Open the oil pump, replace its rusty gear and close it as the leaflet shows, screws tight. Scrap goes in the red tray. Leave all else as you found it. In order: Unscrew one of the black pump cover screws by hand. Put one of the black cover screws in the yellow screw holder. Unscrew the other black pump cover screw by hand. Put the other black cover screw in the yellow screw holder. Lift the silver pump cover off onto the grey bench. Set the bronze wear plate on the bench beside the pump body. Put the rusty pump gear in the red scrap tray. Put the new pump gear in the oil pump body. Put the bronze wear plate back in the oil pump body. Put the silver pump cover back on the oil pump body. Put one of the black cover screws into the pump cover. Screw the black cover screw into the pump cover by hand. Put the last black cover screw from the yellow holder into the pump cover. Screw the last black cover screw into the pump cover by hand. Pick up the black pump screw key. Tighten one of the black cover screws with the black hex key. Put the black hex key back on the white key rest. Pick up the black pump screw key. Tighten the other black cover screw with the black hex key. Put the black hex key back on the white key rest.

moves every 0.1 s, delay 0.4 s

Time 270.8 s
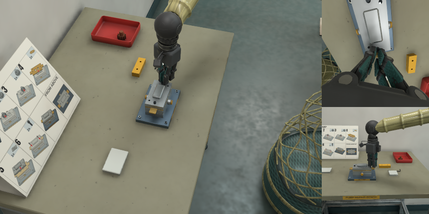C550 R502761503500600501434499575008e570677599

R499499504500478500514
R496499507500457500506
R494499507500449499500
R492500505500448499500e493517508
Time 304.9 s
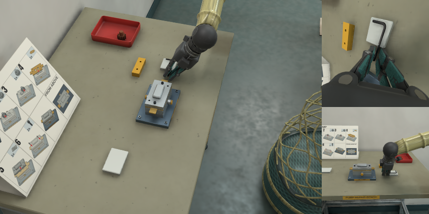C550 R506778526452587513583550476014e571693627

hold
hold
R500500499
hold
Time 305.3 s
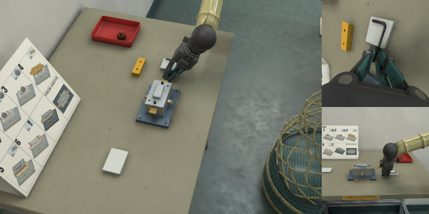C550 R506779526452587513583550476014e571694627

hold
hold
R500496500
R500492500
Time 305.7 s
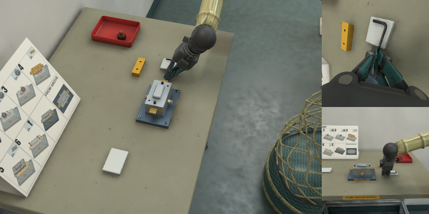C550 R505779526452587513583550476004e571694627

R500487500
R501483500500501500500
R502476498496505501500
R504468496492511504500e507490507
R507458495487517506500e509490510
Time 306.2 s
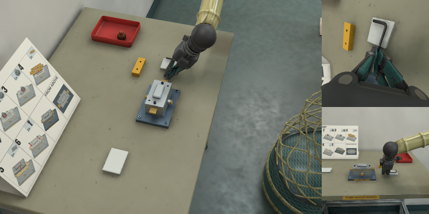C550 R505777526452587513583550476004e571693627

R509453493482522508500e510488511
R508457493479525509500
R505465493478525508500
R503475493477525508500
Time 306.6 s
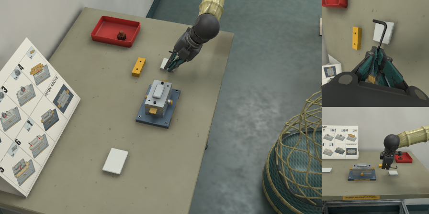C550 R507765525450586512578551462004e574689629

R502481494475525508500
R501487495474524507500e501511511
R500492496474524506500e499515510
R498497496474524506500e498515508
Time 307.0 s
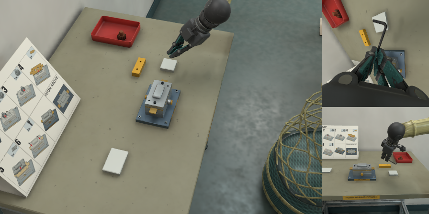C550 R510747522442582505550540423004e578684633

R497499495474523506500e498515508
R496500495473522505500e497519508
R494502497472522504500e496523509
R492504497471521504500
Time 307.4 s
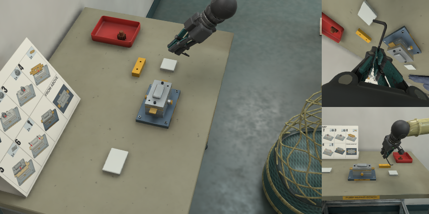C550 R510743521435576497514509401004e578688637

R492505497471520504500
R491506498470520504500
R489507498470520503500e495533508
R487509499469519502500
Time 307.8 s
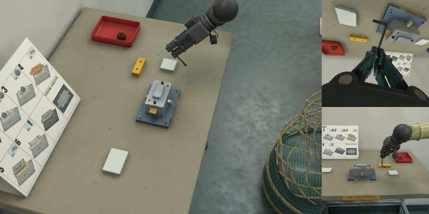C550 R507743519428569491481468407004e577696640

R484510500469518502500
R483510500469516502500
R484510500472514501500e498536506
R490511500481509501500
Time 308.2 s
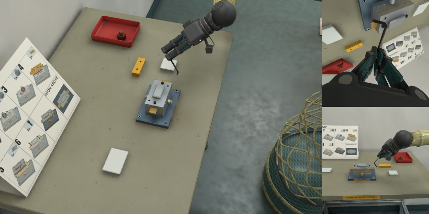C550 R503746518421560485459432440004e575708643

R496510500492504501500
R500506499
R501504499
R500502500500500500500
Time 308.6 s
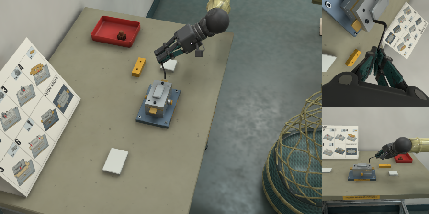C550 R496751518416551480451414486004e573725646

hold
hold
hold
hold
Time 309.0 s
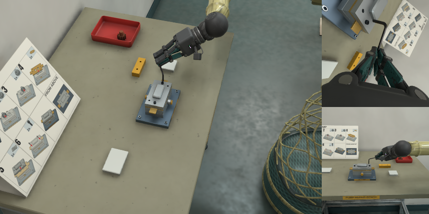C550 R496753518416550480451413488004e573726646

R500502501
R500505502501501500500
R500506503
R500505502
R500504501
R500503500
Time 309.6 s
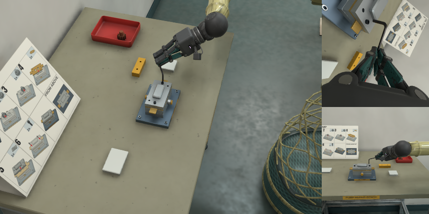C550 R495753519416550480451413488004e573727646

R500503499
R501503499
R502503499501503500500
R504502499501506500500
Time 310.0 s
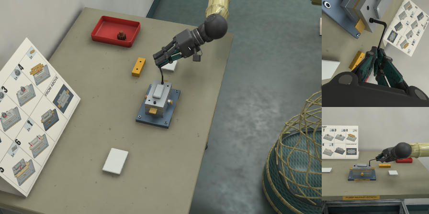C550 R495756520416550481451413488004e574728647

R507500499501511500500e491501485
R511500499500516500500
R513500498500519500500
R514500497500521499500
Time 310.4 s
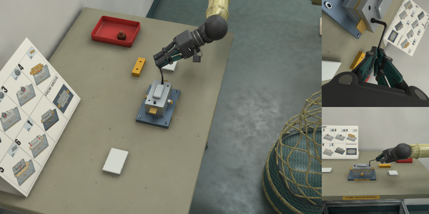C550 R496757520415550482451413489004e573728646

R515500496500522499500
R515500494499522500500
R515500493499522500500e485489457
R514500492499522499500e488475457
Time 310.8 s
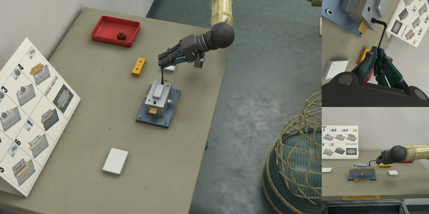C550 R500757520413549502451413499004e568727637

R514500491499521499500e491471458
R513500490499520500500e495464459
R512500489499519500500e500449454
R512500488499520500500e505441450
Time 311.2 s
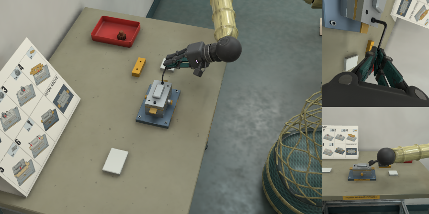C550 R506757518418549530453413515004e561724620

R511500488499519500500e508448452
R509500488498516500500e508462459
R506499491498510500500e505479474
Re502492488
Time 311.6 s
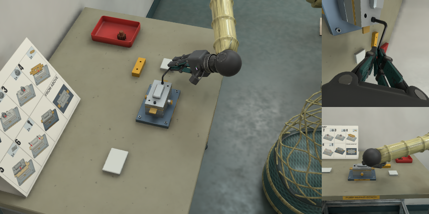C550 R511757515431549554460413528004e559707602

hold
hold
R500499498499496501500e505487501
R499498500499492501500e510475503
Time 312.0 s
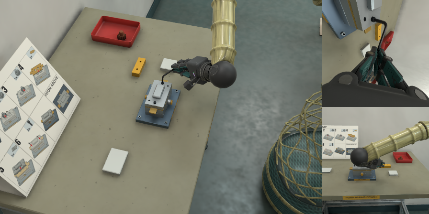C550 R514757512446549568467413537004e562691585

R499494500499493501500e511475503
R498488499499495500500e511476501
R492480494498490499500e517466501
R486475487497482499500e522458504
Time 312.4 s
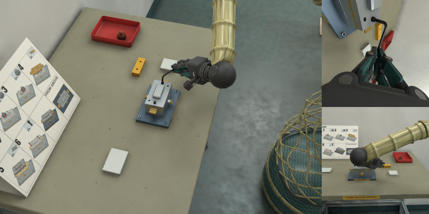C550 R514757512445549567466413536004e563688585

R478478481495475501500e518470516
R471485477495469502500e510488529
R469497477497465501500
R471501478498464502500
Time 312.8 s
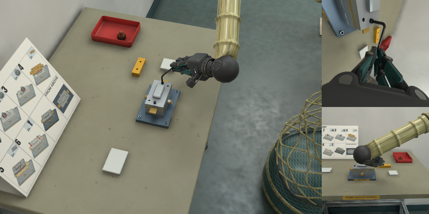C550 R512754512439551560459414531007e569676585

R474505478499465504500
R476510480499468504500
R485513488499479503500
R495511496499491502500
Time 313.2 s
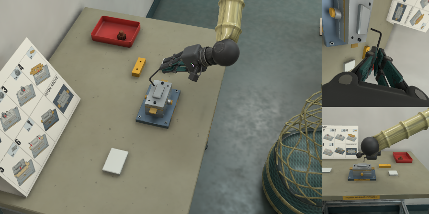C550 R501748503420554527447416514005e574669594

R500507499500497501500
R500505499
hold
hold
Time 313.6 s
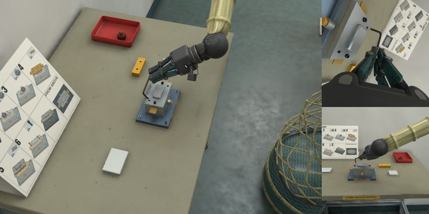C550 R491751495414551491450414493005e572675606

hold
hold
R500496500
R500492502499501499500
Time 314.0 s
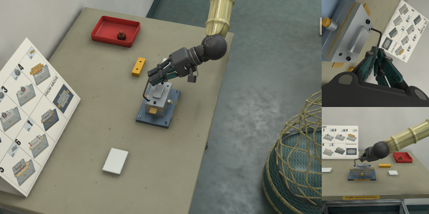C550 R491753495414550489451413492005e572676607

R500490511492507496500
R499490522485514492500
R499493530480520489500e502511527
R502495533478524488500e502513528
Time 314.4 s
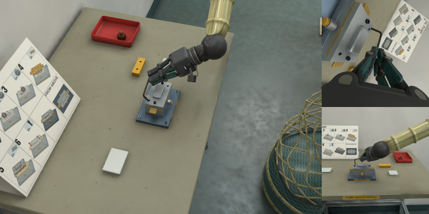C550 R491752495414550489451413492005e572676607

R507496532478526489500
R511494531479527490500
R514495531479528490500
R517498531480529491500
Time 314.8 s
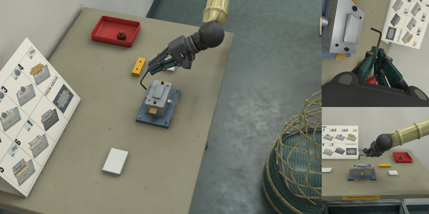C550 R491749505419559495442423525005e573678615

R520503530481530492500
R523506528482531492500
R527513527484532493500
R529521526485532493500
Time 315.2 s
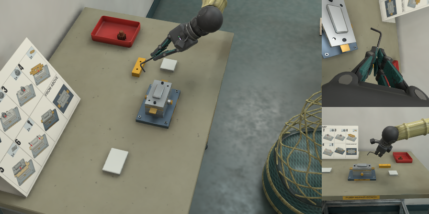C550 R496747519429571505451447569005e575682626

R530532523487530495500e500518515
R530541519489527496500
R526542514492522497500
R519536510494516497500
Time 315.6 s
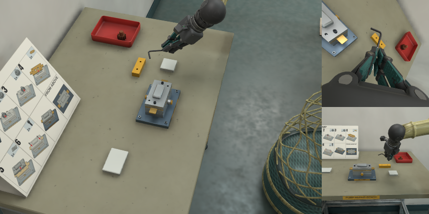C550 R506751531442580515486472595005e578684634

R511525505497508498500
R504515501
R501508500
R500504500
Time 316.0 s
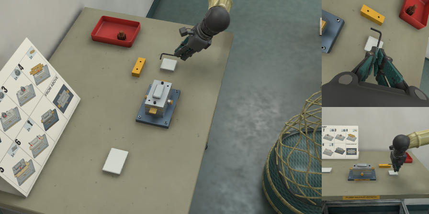C550 R518767539453586521521488597005e578692640

R500501500
hold
hold
R500503499501501500500
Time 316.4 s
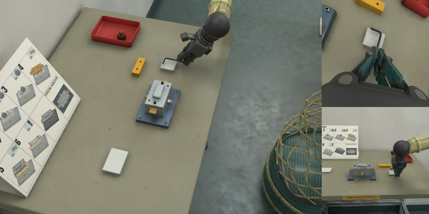C550 R520774540455587521525489596005e577696640

R500506500502502499500
R500506500
R500504499
R500502499
R500501499500500500510
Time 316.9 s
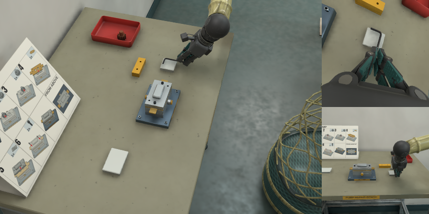C550 R520774540456587522525489596005e576696640

R500501500500500500507
hold
hold
hold
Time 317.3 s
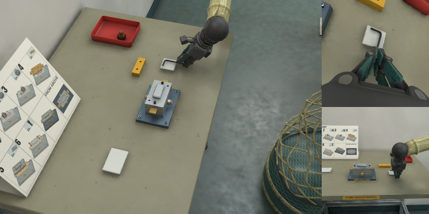C550 R519776540457587524526487596005e575697638

hold
R504493498
R506486497499500500500
R507484499491499497500e510504519
R505487504483498494500e517516537
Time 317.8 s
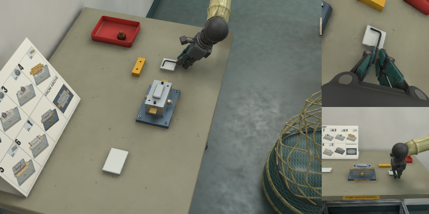C550 R519777540457587524526487596013e575697639

R502492511476497491500
R500494513471496489500
R500495513470496488500
R499495513470496487500
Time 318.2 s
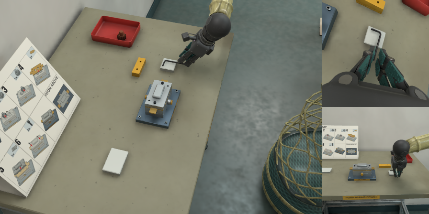C550 R522772539458589519526492596013e577696642

R498499510473497488500
R498503506479498491500
R499507500488498495500
R499507496495499498500
